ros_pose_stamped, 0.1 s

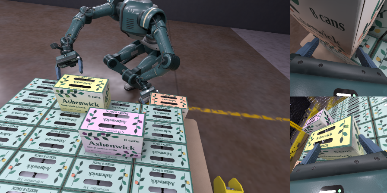R 629 232 616, 33 86 -39, 82 -47 -35, 110. L 200 464 340, 4 83 -56, 90 -27 -33, 110. Camera 789 952 1072, -53 -53 -66, -76 65 9
right_pose: {position: {x: 0.6288, y: 0.2318, z: 0.6157}, orientation: {x: -0.764, y: -0.334, z: -0.386, w: 0.395}}
right_gripper: {position: 0.1100}
left_pose: {position: {x: 0.2005, y: 0.4640, z: 0.3403}, orientation: {x: -0.752, y: -0.465, z: -0.265, w: 0.385}}
left_gripper: {position: 0.1100}

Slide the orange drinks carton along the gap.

right_pose: {position: {x: 0.6291, y: 0.2319, z: 0.6156}, orientation: {x: -0.764, y: -0.334, z: -0.386, w: 0.394}}
left_pose: {position: {x: 0.1866, y: 0.4779, z: 0.3382}, orientation: {x: -0.748, y: -0.466, z: -0.250, w: 0.401}}
